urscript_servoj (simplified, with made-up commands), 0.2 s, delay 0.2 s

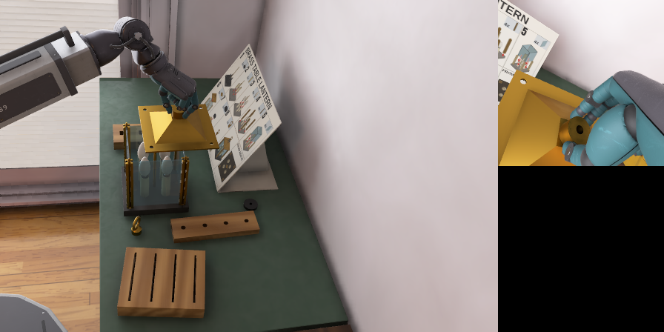R joints -12 106 43 -23 -76 38, 651 64 1138, 1 -1 -100, 89 -45 1, 24, tips 15 26 122, 24 65 123, 6 64 124, -8 29 64, -17 31 57. Torso joints 697. Base. Camera 309 -893 1906, 38 64 -67, 91 -39 15
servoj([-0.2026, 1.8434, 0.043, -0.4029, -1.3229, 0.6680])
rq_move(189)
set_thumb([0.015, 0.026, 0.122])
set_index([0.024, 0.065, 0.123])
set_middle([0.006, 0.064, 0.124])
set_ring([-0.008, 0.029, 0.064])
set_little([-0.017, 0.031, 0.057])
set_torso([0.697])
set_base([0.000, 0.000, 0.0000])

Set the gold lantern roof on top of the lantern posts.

servoj([-0.3557, 1.8488, 0.039, -0.4965, -1.4311, 0.8695])
rq_move(228)
set_thumb([0.017, 0.056, 0.110])
set_index([0.021, 0.050, 0.119])
set_middle([0.005, 0.047, 0.116])
set_ring([-0.008, 0.029, 0.063])
set_base([0.000, 0.000, 0.0001])
